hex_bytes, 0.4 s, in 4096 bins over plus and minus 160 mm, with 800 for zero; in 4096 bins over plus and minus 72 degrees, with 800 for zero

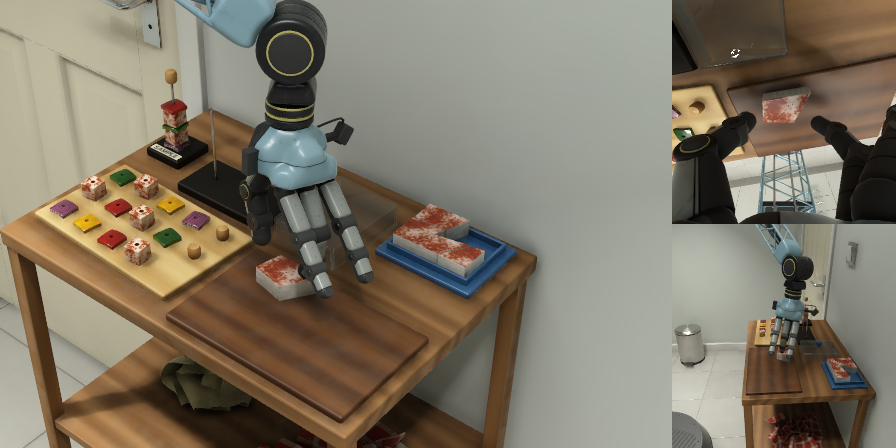R -60 889 1138, -5 99 -14, 62 -8 -78, 73, tips 0 -49 176, 30 125 157, 0 47 178, -30 122 159. Camera 967, 0 60 80, 100 -1 0

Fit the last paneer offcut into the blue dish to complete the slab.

80F7F18F380080080090F8008387F38007D281F8007AE7F38007D681D
